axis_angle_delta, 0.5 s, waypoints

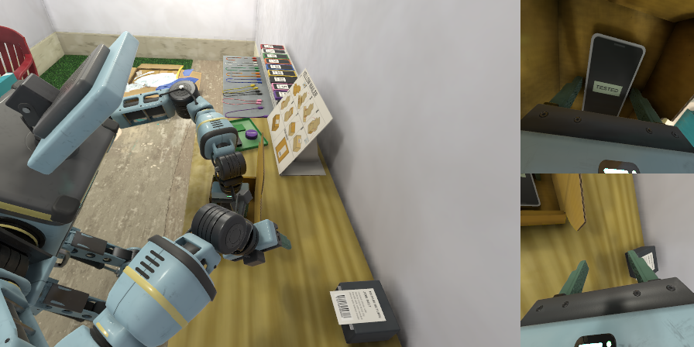R 631 -215 1031, 54 26 -80, 84 -4 55, 72. L 542 28 865, -1 0 -100, -100 8 1, 86. Base. Camera 533 -545 1582, 12 72 -68, 99 -10 7

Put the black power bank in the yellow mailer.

right position: 0.0 0.0 0.0
left position: 0.0 0.0 3.7; gripper: 8.6
base: 0.0 0.0 0.0
